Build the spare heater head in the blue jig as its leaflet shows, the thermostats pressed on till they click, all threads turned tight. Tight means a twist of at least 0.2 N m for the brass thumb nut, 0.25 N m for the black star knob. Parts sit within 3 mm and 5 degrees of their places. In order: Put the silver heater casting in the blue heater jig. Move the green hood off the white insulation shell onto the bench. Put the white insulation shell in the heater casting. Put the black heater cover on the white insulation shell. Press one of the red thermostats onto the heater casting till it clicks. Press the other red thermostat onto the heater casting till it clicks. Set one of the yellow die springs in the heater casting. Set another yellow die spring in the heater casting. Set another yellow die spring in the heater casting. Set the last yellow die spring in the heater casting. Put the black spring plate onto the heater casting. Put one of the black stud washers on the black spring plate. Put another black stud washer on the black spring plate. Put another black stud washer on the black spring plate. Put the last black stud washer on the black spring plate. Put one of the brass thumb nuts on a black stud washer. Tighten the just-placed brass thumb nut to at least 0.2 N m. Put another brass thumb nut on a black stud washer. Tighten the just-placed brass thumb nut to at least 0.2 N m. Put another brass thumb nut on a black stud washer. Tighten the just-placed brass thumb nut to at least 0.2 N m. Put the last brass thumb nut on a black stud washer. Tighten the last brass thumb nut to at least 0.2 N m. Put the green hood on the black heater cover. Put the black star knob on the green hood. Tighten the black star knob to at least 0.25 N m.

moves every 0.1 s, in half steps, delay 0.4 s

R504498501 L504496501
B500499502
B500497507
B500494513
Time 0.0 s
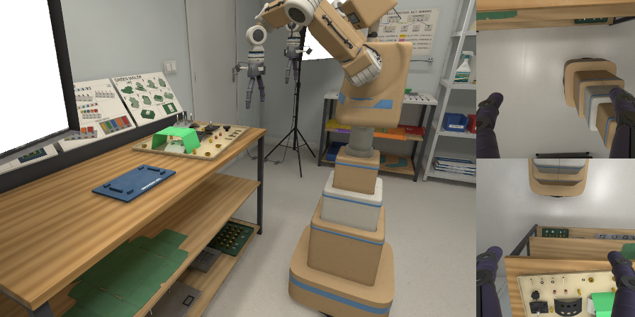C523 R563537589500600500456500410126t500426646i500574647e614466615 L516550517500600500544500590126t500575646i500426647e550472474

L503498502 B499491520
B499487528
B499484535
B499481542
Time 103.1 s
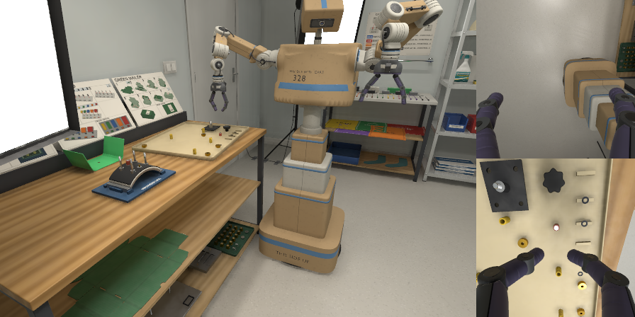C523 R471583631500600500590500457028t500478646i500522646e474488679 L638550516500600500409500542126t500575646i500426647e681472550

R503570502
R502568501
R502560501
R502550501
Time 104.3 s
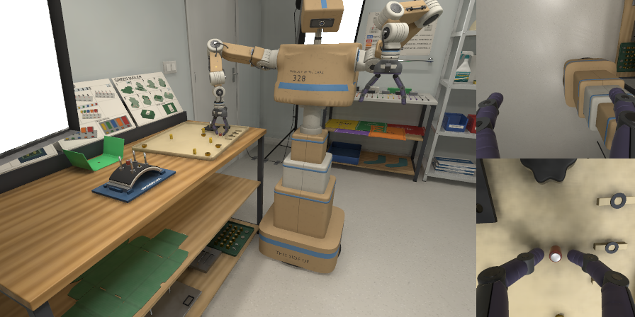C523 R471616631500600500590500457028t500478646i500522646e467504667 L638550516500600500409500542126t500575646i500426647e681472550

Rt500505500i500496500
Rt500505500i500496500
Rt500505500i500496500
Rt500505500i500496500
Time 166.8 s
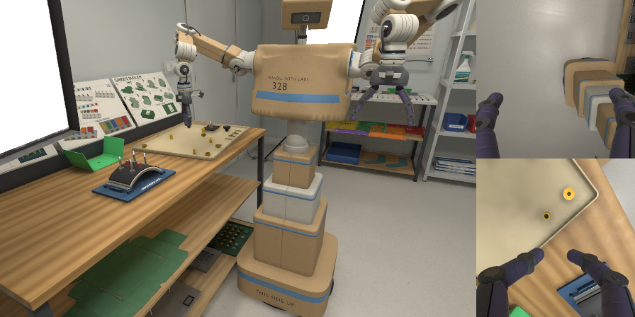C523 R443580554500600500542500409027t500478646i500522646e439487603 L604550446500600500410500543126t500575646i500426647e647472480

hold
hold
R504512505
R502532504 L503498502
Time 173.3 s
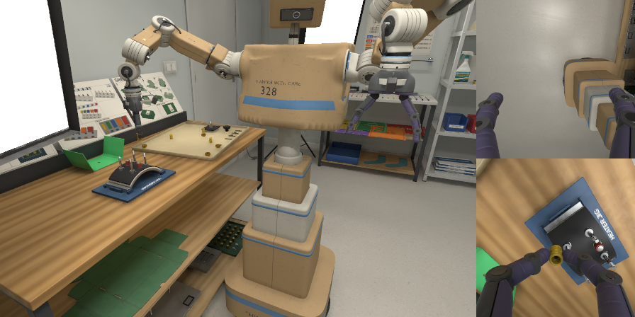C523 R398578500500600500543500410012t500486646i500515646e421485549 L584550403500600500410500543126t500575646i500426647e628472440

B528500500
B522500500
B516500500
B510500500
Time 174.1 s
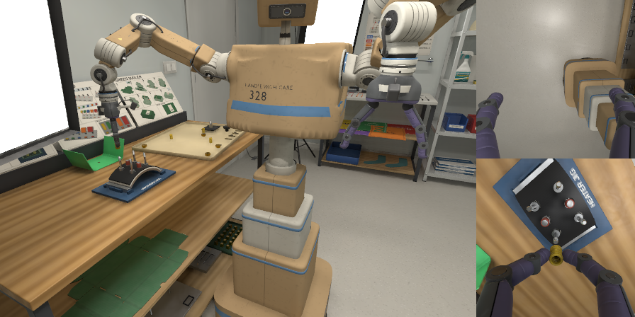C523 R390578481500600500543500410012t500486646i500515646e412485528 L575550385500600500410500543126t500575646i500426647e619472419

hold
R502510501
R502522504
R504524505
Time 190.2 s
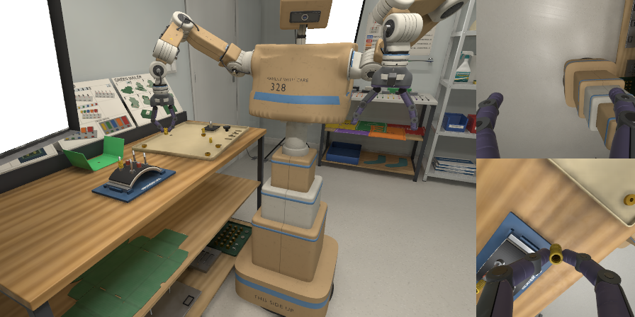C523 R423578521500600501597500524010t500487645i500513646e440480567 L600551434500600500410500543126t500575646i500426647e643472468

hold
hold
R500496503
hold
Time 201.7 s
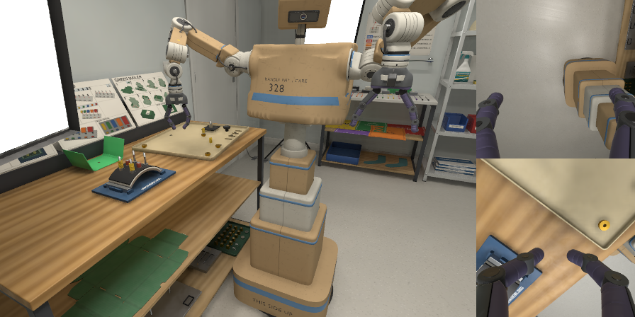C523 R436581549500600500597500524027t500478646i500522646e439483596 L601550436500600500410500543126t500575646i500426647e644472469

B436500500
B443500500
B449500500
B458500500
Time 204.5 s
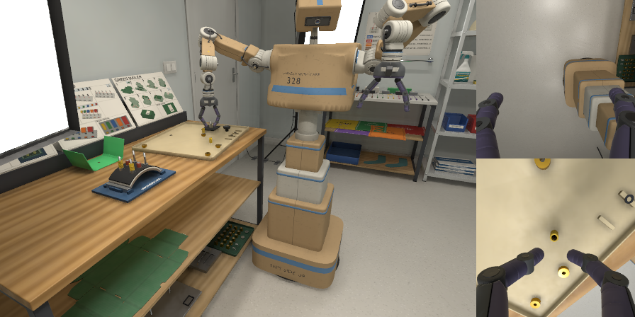C523 R460598601500600501597500524027t500478646i500522646e458492641 L625551488500600500410500543126t500575646i500426647e668472522

R502534501
R502522501
R503512502
hold
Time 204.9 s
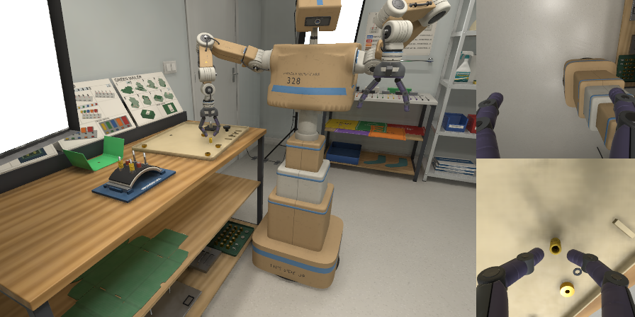C523 R460612600500600501597500524027t500478646i500522646e456499636 L625551488500600500410500543126t500575646i500426647e668472522

hold
hold
Rt500505500i500496500
hold
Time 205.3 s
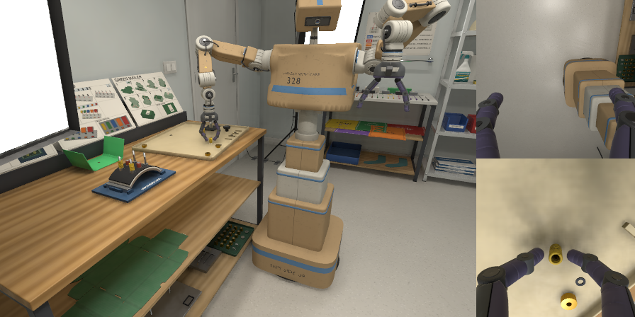C523 R460614600500600500597500524027t500478646i500522646e455501634 L625551488500600500410500543126t500575646i500426647e668472522

R502496501i500496500
Rt500505500i500496500
Ri500496500
Rt500505500i500496500
Rt500502500i500496500
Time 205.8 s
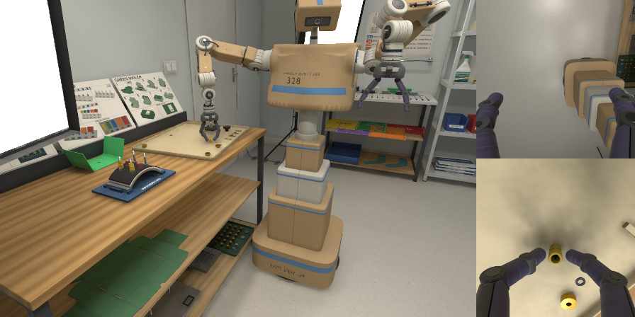C523 R460614600500600500597500524019t500482646i500518646e455501635 L625551488500600500410500543126t500575646i500426647e668472522

Rt500504498i500494498
Rt500508496i500487494
Rt500513494i500481491
R502486501t500512495i500482492
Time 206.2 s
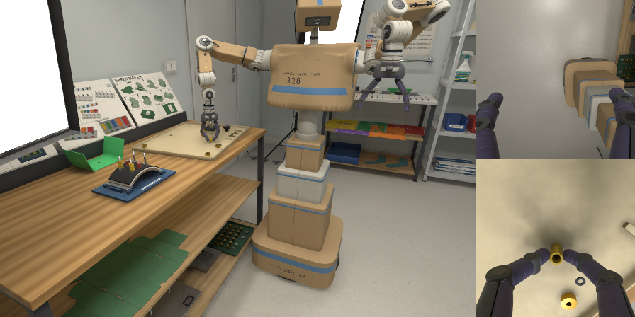C523 R460614600500600500597500524013t500486646i500516647e455501635 L625551488500600500410500543126t500575646i500426647e668472522

R502468501t500512495
R502442501
R503414502
R497396498
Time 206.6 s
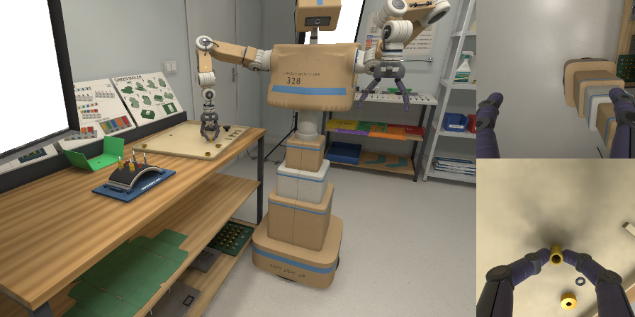C523 R460614600500600500597500524010t500487645i500514646e455500635 L625551488500600500410500543126t500575646i500426647e668472522

R487390490
R472398481
R452412467
R435434454
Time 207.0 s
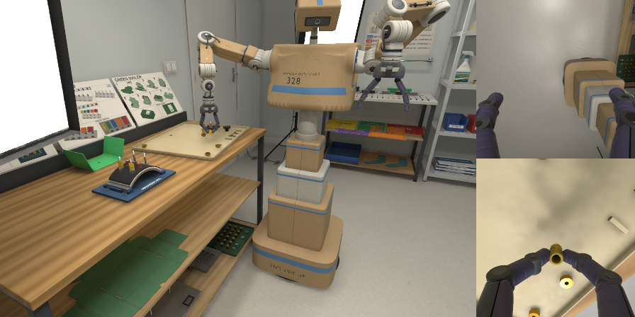C523 R459596600500600499597500524010t500487645i500514646e458492642 L625550488500600500410500543126t500575646i500426647e668472522

R425458447
R430476450
R446488462
R468496479
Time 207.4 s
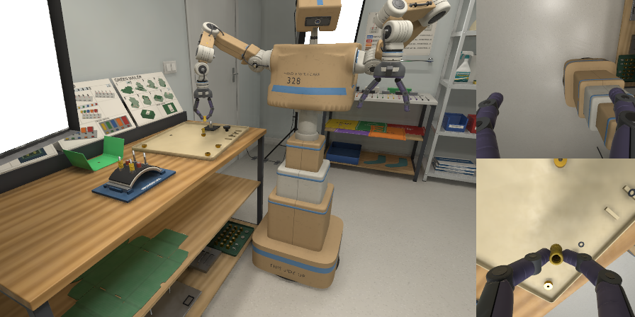C523 R451581594500600500597500524010t500487645i500514646e462483640 L625551488500600500410500543126t500575646i500426647e668472521

R486496492
hold
hold
hold
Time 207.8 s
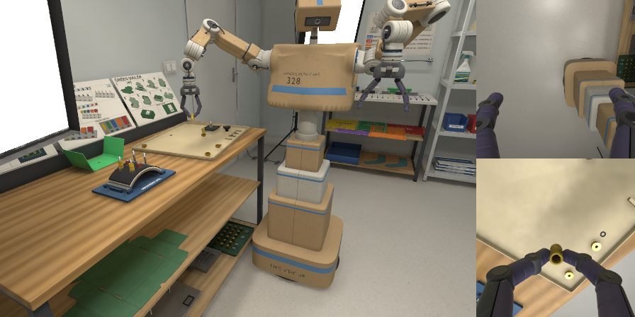C523 R439578585501600500597499524010t500487645i500514646e463482629 L625551488500600500410500543126t500575646i500426647e668472522

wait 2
B502500500
B506500500
B512500500
R501498498 B517500500
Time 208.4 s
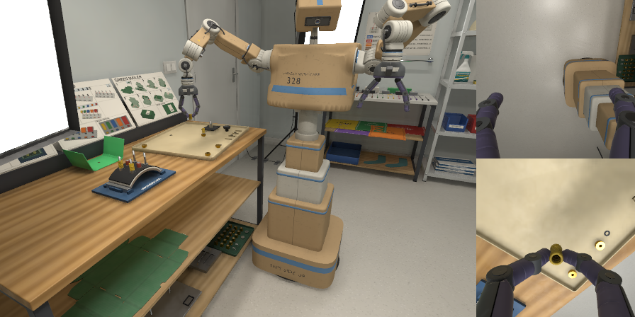C523 R438578585500600500597500524010t500487645i500514646e463482629 L625551488500600500410500543126t500575646i500426647e668472522

B521500500
B525500499
B529500499
B533501500
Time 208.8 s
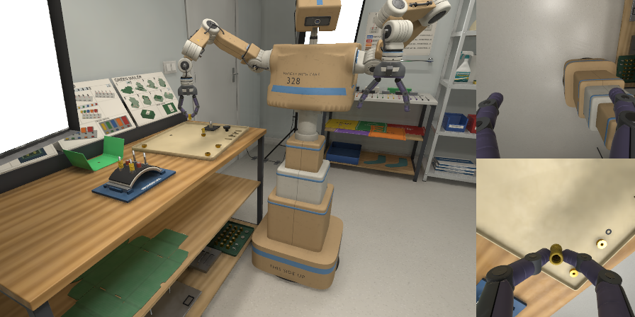C523 R437578582500600500597500524010t500487645i500514646e461482625 L624550485500600500410500543126t500575646i500426647e666472517

B537501500
B540500499
B543500499
B545500500
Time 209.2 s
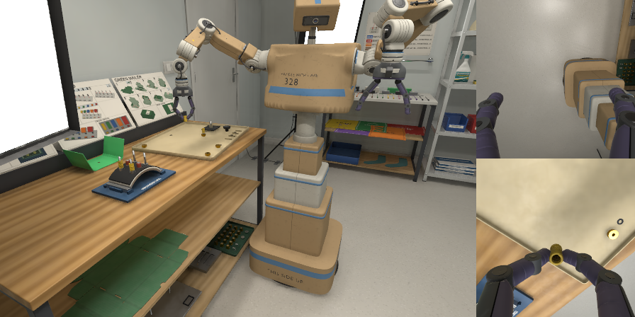C523 R431578571500600500597500524010t500487645i500514646e456482614 L618550473500600500410500543126t500575646i500426647e661472507

B546500500
B548501499
B550501499
B550500500
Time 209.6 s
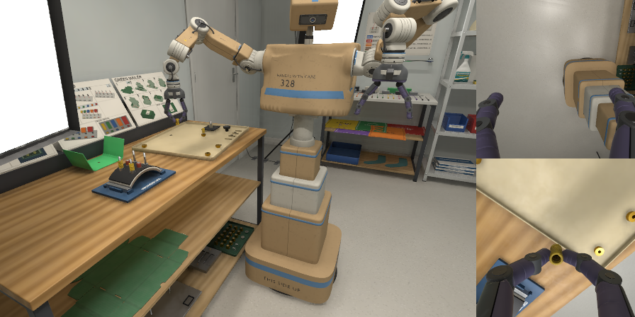C523 R424578555500600500597500524010t500487645i500514646e449482599 L610551457500600500410500543126t500575646i500426647e653472491

B549500500
B547501499
B547501499
B546500500
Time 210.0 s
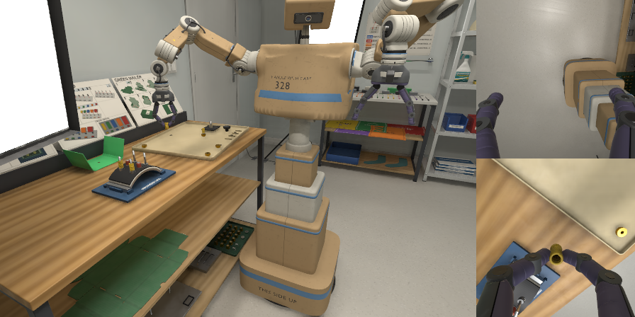C523 R416578539500600500597500524010t500487645i500514646e440482581 L603551441500600500410500543126t500575646i500426647e645472472

B543500500
B541500499
B537500499
B533500500
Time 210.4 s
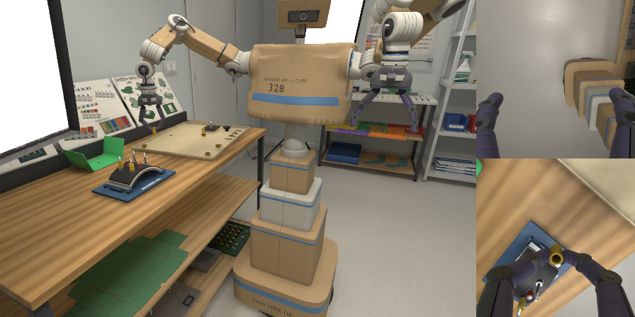C523 R407578519500600500597500524010t500487645i500514646e432482564 L593551421500600500410500543126t500575646i500426647e637472455

B529500500
B526500500
B522501500
B517501500
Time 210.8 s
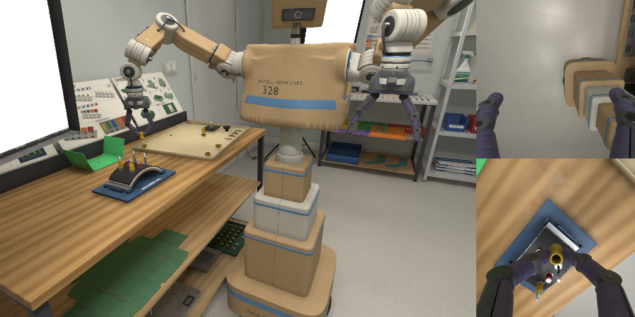C523 R400578505500600500597500524010t500487645i500514646e425482550 L586551407500600500410500544126t500575646i500426647e630472441

B512500499
B507500499
hold
hold
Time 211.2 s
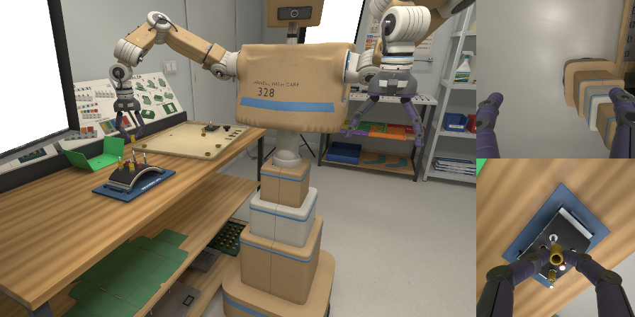C523 R396578498500600500597500524010t500487645i500514646e421482541 L583551399500600500410500544126t500575646i500426647e626472432

hold
hold
R504510501
R508522503
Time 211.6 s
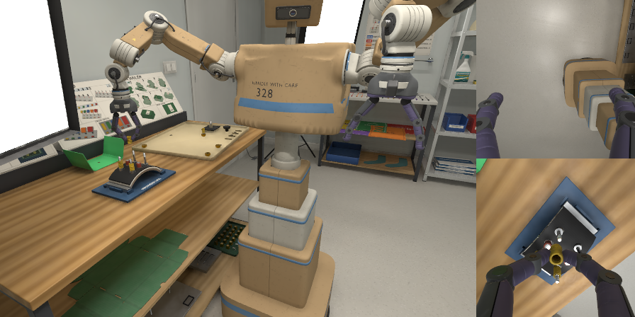C523 R395578496500600500597500523010t500487645i500514646e421482540 L581550397500600500410500544126t500575646i500426647e625472431

R509528504
R508522503
R506512505
R505502504
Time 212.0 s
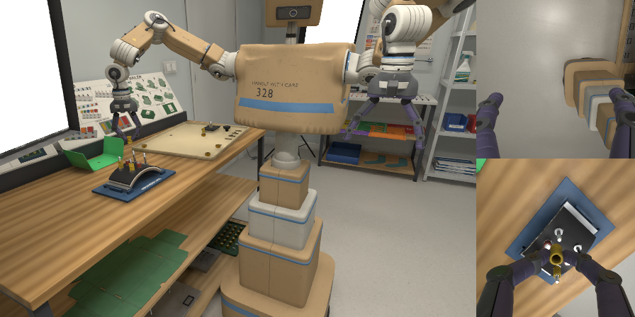C523 R396580496500600500597500523010t500487645i500514646e420483540 L581551397500600500410500544126t500575646i500426647e625472430

hold
hold
hold
R502498501500498500500
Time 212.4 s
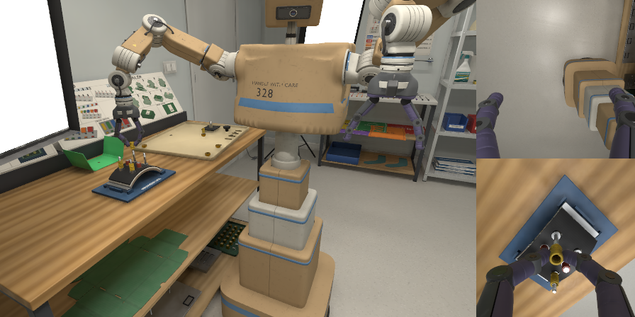C523 R397584496500600500597500523010t500487645i500514646e419485540 L581551397500600500410500544126t500575646i500426647e625472430

R502502501
R502506501
R502506501
R502504501
R503502502
R503502502
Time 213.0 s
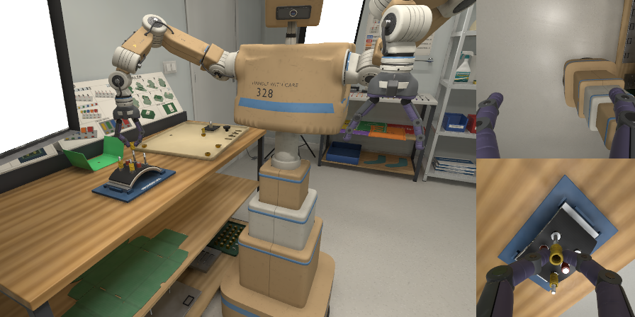C523 R397585496500600500597500524010t500487645i500514646e419485539 L581551397500600500410500544126t500575646i500426647e625472430

R503504502
R502506501
R502508501
R502508501
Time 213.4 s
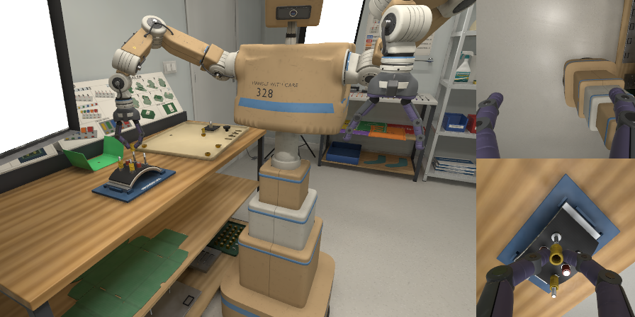C523 R396587496500600500597500524010t500487645i500514646e419486539 L581551397500600500410500544126t500575646i500426647e625472430

R502508501
R502508501
R503508502
R503508502
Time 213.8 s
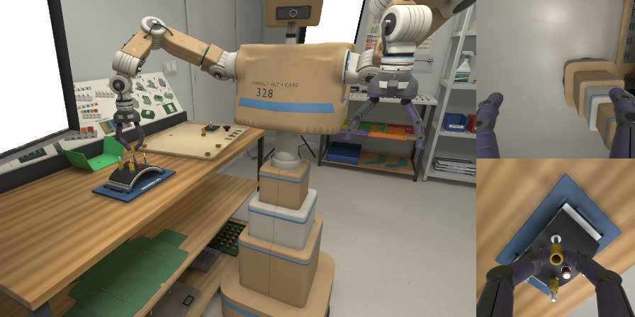C523 R396589496500600500597500524010t500487645i500514646e418487539 L581551397500600500410500544126t500575646i500426647e625472430

R503510502
R502508501
R502508501
R502508501
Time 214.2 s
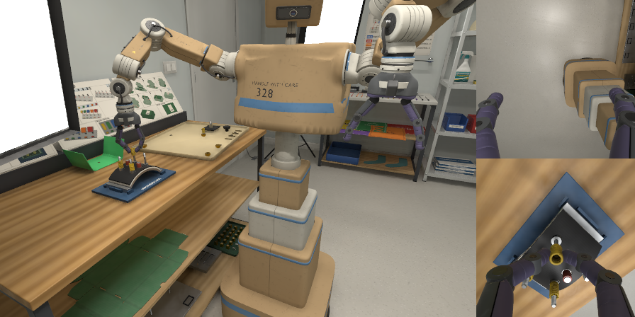C523 R396591497500600500597500524010t500487645i500514646e417489538 L581551397500600500410500544126t500575646i500426647e625472430

R502508501
R502508501
R503508500
R504508501
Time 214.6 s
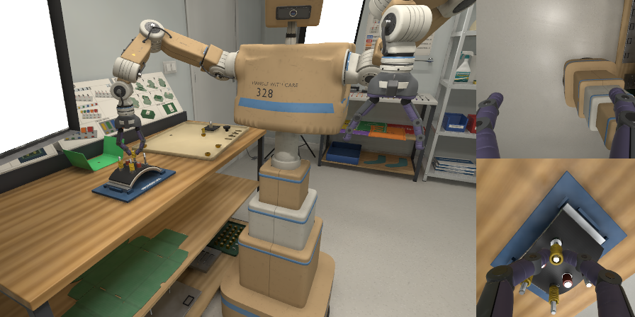C523 R396594496500600500597500524010t500487645i500514646e417490537 L581551397500600500410500544126t500575646i500426647e625472430

R503508502
hold
R502500501
hold
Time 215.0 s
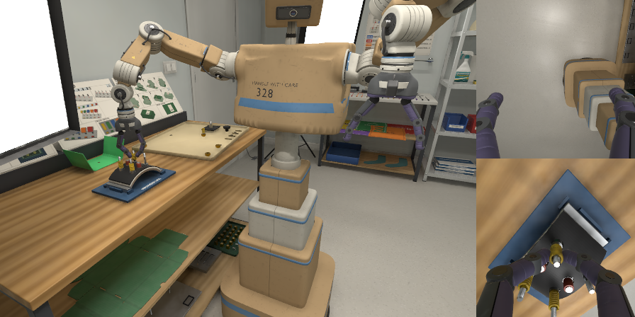C523 R396596496500600500597500524010t500487645i500514646e417491536 L581551397500600500410500544126t500575646i500426647e625472430

hold
Rt500509496i500487495
Rt500503499i500495499
Rt500499500i500501500
Rt500497500i500503500
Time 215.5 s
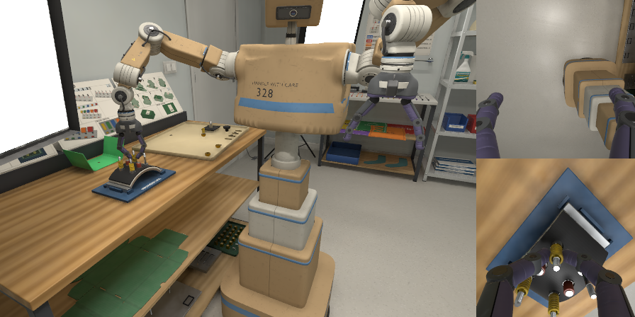C523 R396597496500600500597500524014t500485646i500516646e416492536 L581551397500600500410500544126t500575646i500426647e625472430

Rt500496500i500504500
hold
Rt500497500
Rt500497500i500502500
R503494502
R503478502
R502460504
R501444508500504500500
R503436520500508500500t500498500i500502500
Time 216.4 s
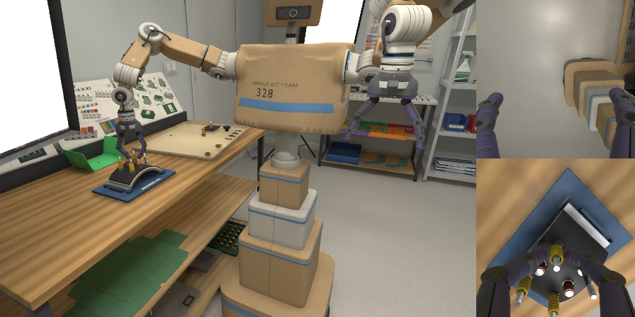C523 R396597496500600500597500524022t500481646i500519646e416492536 L581551397500600500410500544126t500575646i500426647e625472430

R505440546500522500500
R507454575503536500500
R508470596503546500500
R510482607501550498500
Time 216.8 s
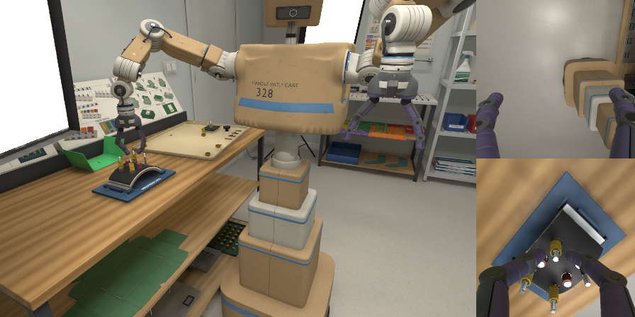C523 R396587498500600500598500522024t500479646i500520646e418487541 L581551397500600500410500544126t500575646i500426647e625472430

R510492610500552500500
R511498613503554500500
R510498610503552500500e533500579
R512498611503552500500e546480569
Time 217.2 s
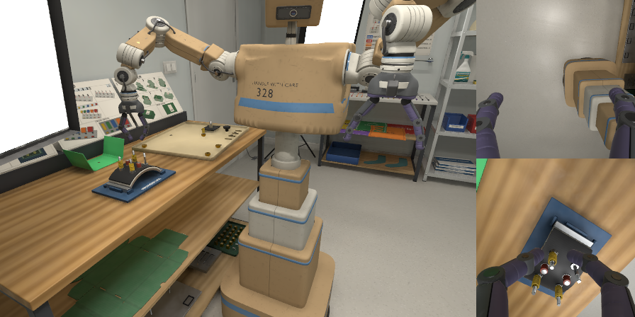C523 R398581516500600500600500492027t500478646i500522646e419487561 L581551397500600501410500544126t500575646i500426647e625472430

R512498608503550500500
R512498601503548500500
R510496580501538498500
R507496555500526500500
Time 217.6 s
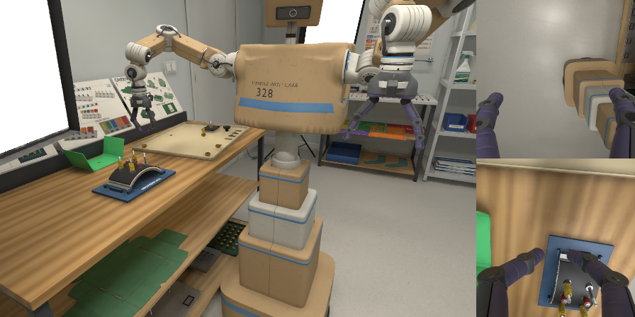C523 R399581538500600499590500456027t500478646i500522646e427488580 L581550397500600501410500544126t500575646i500426647e625472430

R504496528502514501500
R503498510
hold
hold
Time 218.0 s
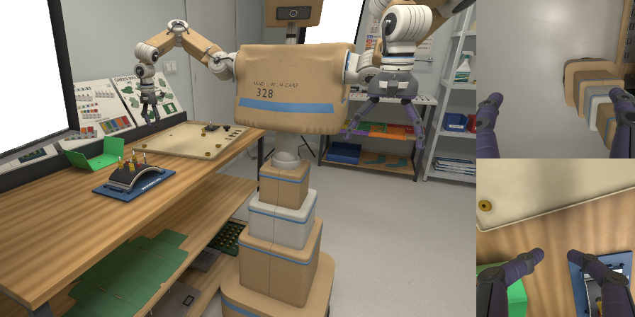C523 R401581554501600500576499435027t500478646i500522646e435484589 L581550397500600500410500544126t500575646i500426647e624472430

hold
B495500500
B487500500
B476500501
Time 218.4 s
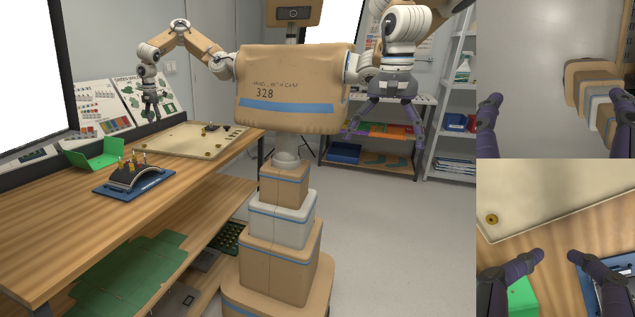C523 R401581556500600500573500432027t500478646i500522646e436484589 L581551397500600500410500544126t500575646i500426647e624472430

B466499501
B457499501
B449500500
B441500501
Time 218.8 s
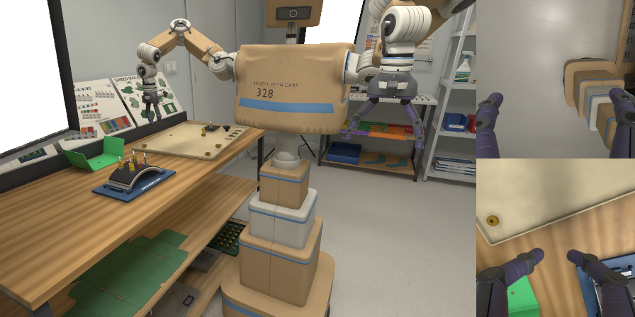C523 R403581560500600501573500432027t500478646i500522646e438484594 L583551401500600501410500544126t500575646i500426647e627472435

B437499501
R503496500 B431499501
B428499501
B427499501
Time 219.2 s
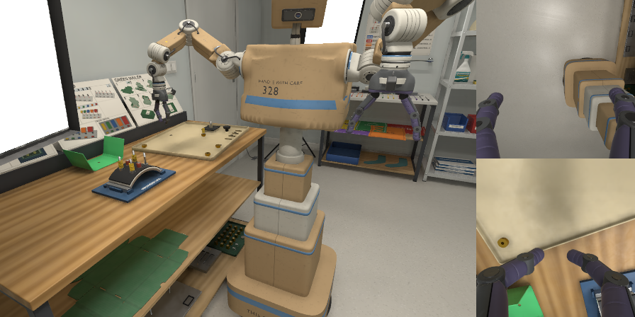C523 R411581576500600500573500432027t500478646i500522646e447484612 L591550418500600500410500544126t500575646i500426647e636472454

B430499501
B430499501
B434499501
B440499501
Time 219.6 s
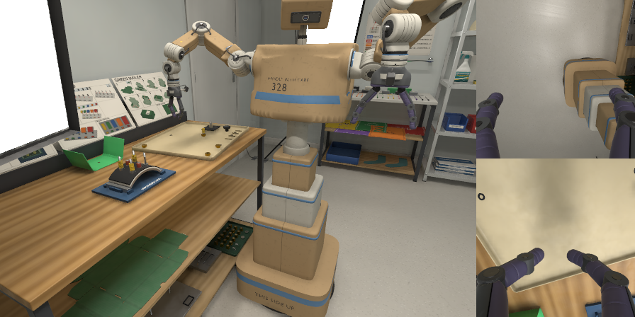C523 R423581601500600500573500432027t500478646i500522646e459484638 L604550444500600500410500543126t500575646i500426647e648472480

B446500501
B453500500
B463500500
B472499501
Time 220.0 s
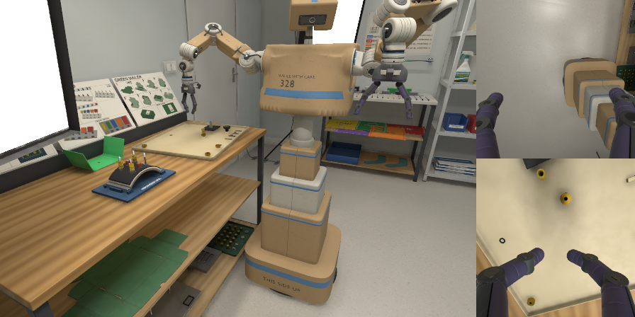C523 R434581626500600500574500432027t500478646i500522646e470484662 L616550469500600500410500543126t500575646i500426647e660472505

B482499501
hold
hold
hold
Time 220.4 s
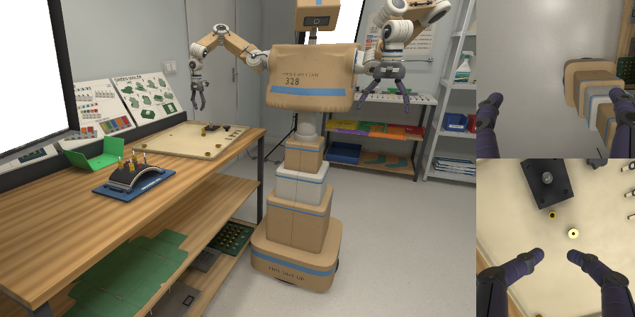C523 R443581644500600500574500433027t500478646i500522646e476484677 L625550487500600500410500543126t500575646i500426647e667472520

hold
hold
hold
hold
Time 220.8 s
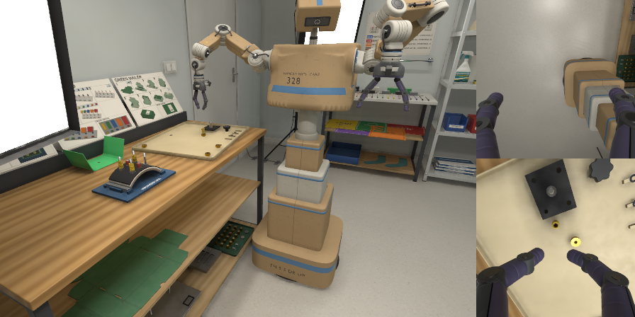C523 R443581645500600500574500433027t500478646i500522646e477484679 L625551488500600500410500543126t500575646i500426647e668472522

hold
R503514502500498500500
R505532504500496500500
R506550505500492500500
